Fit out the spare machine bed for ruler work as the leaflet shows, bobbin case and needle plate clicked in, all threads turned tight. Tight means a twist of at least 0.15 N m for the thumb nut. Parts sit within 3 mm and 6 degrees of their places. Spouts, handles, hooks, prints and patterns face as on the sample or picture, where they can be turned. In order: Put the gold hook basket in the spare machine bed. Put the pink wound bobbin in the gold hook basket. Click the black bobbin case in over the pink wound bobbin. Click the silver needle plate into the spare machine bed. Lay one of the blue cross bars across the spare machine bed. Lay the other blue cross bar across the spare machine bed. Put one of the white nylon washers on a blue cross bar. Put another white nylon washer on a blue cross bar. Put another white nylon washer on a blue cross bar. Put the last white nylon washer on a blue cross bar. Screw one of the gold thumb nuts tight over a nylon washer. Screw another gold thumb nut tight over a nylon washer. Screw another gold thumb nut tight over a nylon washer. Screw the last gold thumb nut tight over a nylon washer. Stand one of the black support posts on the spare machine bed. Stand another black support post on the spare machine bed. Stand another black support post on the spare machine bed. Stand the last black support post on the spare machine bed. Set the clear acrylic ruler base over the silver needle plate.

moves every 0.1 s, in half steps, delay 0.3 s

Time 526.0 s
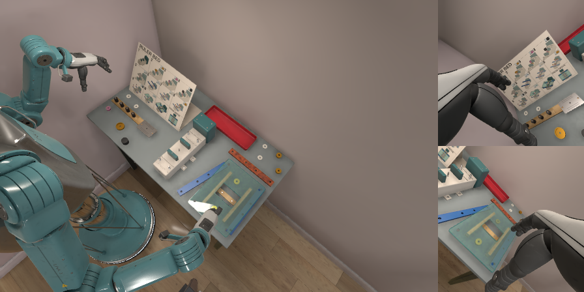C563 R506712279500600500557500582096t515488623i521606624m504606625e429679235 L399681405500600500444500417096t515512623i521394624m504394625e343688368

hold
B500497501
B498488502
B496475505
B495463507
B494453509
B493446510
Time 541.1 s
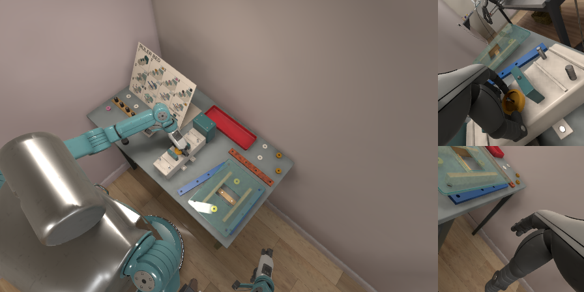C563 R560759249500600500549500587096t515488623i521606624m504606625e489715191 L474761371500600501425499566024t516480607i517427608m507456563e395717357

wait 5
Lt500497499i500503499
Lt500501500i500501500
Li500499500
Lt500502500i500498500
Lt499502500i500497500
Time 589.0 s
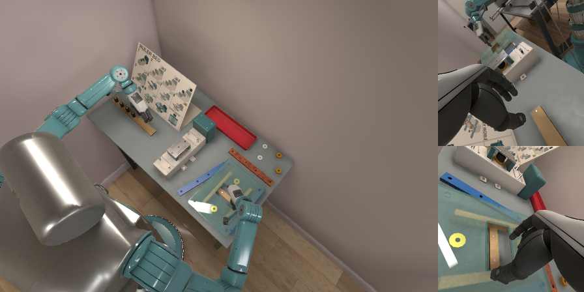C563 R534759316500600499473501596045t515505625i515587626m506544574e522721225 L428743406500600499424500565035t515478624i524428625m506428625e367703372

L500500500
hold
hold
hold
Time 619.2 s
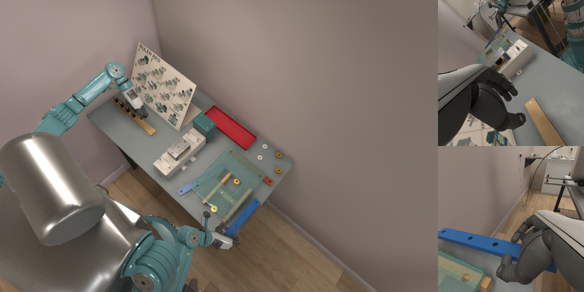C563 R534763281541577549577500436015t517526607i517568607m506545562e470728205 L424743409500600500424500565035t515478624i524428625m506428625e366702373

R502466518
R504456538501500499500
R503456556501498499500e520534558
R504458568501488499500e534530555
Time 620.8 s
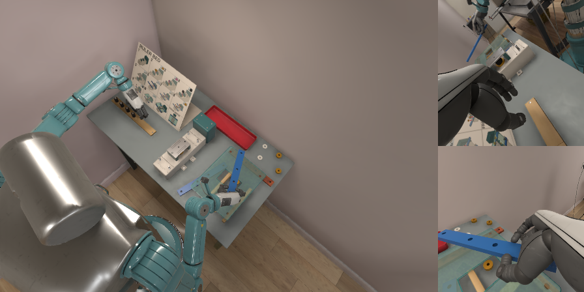C563 R532741326513574566599497483015t517526607i517567608m506545562e495738233 L424743409500600500424500565035t515478624i524428625m506428625e366702373

R480480573504468498500
R477482574504466498500
R476484572503466500500e536486543
R473486570503468500500e534484543
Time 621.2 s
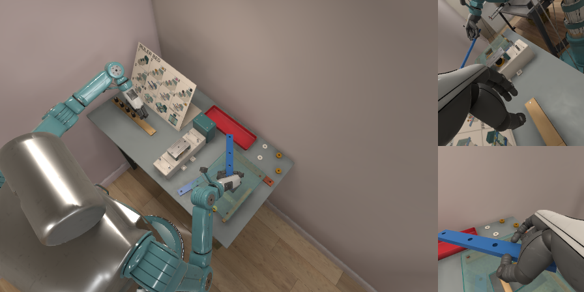C563 R529737341498573568600496507015t517526607i517567608m506545562e503737242 L424743409500600500424500565035t515478624i524428625m506428625e366702373

R470490570506468500500
R463492569506466500500
R457496566504466501500t502523488i505478486
R451502561504468501500
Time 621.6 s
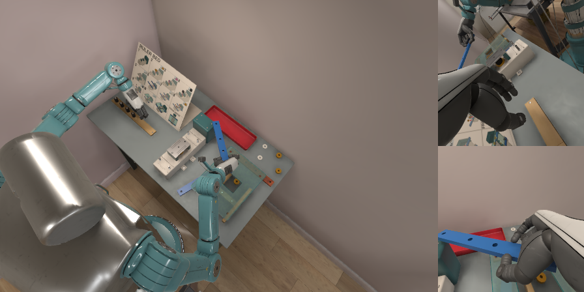C563 R524734355484572567596495528015t517526607i517567608m506545562e508734250 L424743409500600500424500565035t515478624i524428625m506428625e366702373

R448508555504468501500
R446518548504468501500
R444530541504468501500
R449548530504466501500
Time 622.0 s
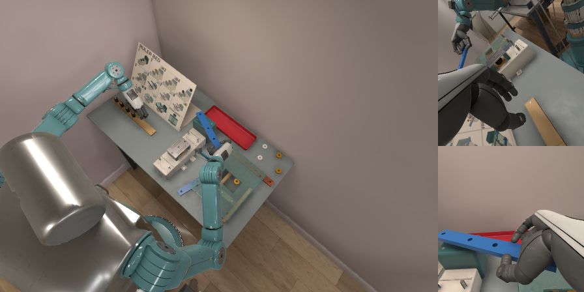C563 R515734369468571563586494550015t517526607i517567608m506545562e511732259 L424743409500600500424500565035t515478624i524428625m506428625e366702373

R459558519503468503500
R476558508503474503500
R490548502501482501500
R499528499
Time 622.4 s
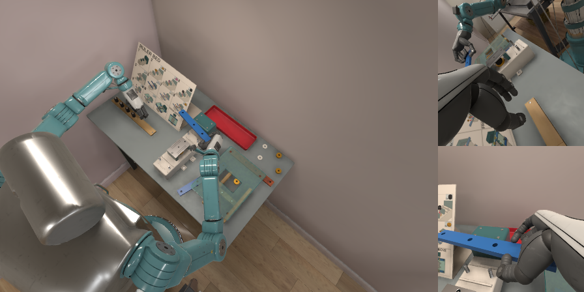C563 R502742378452569554570493571015t517526607i517567608m506545562e513730264 L424743409500600500424500565035t515478624i524428625m506428625e366702373

R499508499501498501500
hold
hold
hold
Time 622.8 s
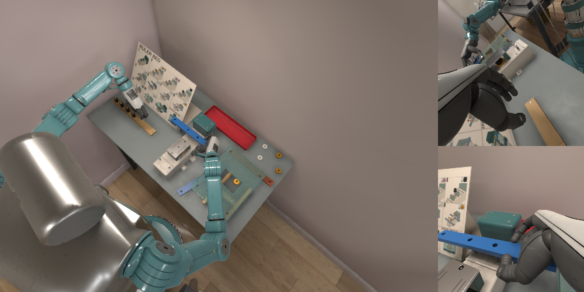C563 R499750379446569549562493578015t517526607i517567608m506545562e515729264 L424743409500600500424500565035t515478624i524428625m506428625e366702373

R501502499503500503500
R501508499507500504500
R501512499507502504500
R501510499506502503500
R500510500
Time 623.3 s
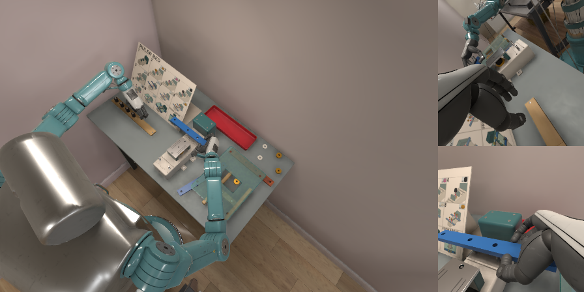C563 R499750378446568549562492578015t517526607i517567608m506545562e515729263 L424743409500600500424500565035t515478624i524428625m506428625e366702373

R500510500
R499512499
R499510499
R499510499
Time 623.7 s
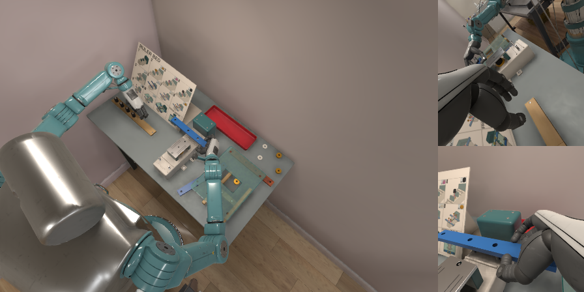C563 R500752378445565552562490578015t517526607i517567608m506545562e513730262 L424743409500600500424500565035t515478624i524428625m506428625e366702373

R500510500
R500512500t501523489
R500510500496500496500e502498504
R500508500491502489500e500498508
